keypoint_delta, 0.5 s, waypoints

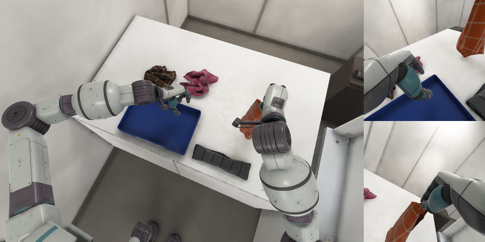R 287 692 342, 18 91 38, 40 -42 81, 0, tips 19 49 152, 26 62 154, 9 56 79. L -32 885 415, 27 94 -20, -60 0 -80, 38, tips 22 -18 153, 21 -98 154, 9 -54 93. Base. Camera 1847, -4 93 36, 100 4 0

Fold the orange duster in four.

R500500500500500500500500500t508535483i506467481m500500500 L500500500497500496503500504t500500500i500500500m499500501 B500500500
